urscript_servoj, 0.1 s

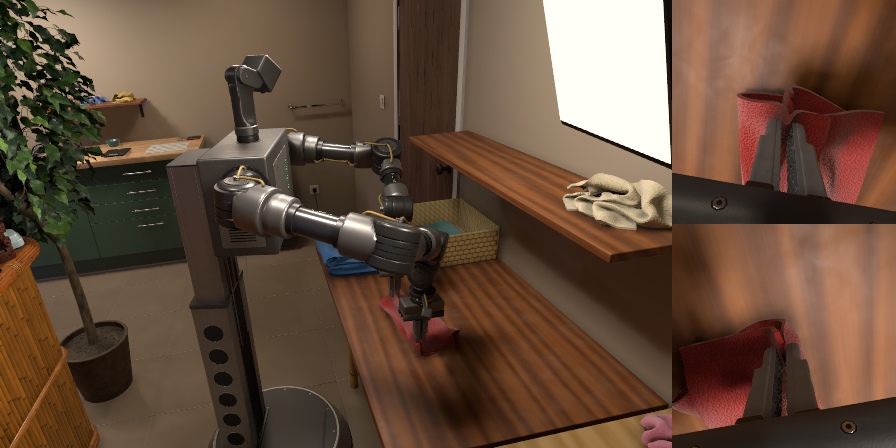R joints 83 28 -109 95 -69 -6 54, 499 -219 52, -4 -1 -100, -98 -22 4, 6. L joints 86 -2 -116 90 -63 -1 104, 450 7 53, -4 -1 -100, 98 21 -4, 7. Torso joints 795. Base. Camera 354 -1197 822, -6 92 -40, 100 4 -6
servoj([1.4485, 0.4836, -1.9075, 1.6557, -1.2075, -0.1090, 0.9479]) # right
rq_move(241) # right
servoj([1.5052, -0.0337, -2.0284, 1.5668, -1.1021, -0.0212, 1.8122]) # left
rq_move(238) # left
set_torso([0.795])
set_base([0.000, 0.000, 0.0000])

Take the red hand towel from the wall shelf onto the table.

servoj([1.4203, 0.4690, -1.9192, 1.6276, -1.2180, -0.0868, 0.9388]) # right
rq_move(239) # right
servoj([1.4662, -0.0370, -2.0320, 1.5425, -1.0903, -0.0018, 1.7938]) # left
rq_move(244) # left
set_base([0.000, 0.000, -0.0002])
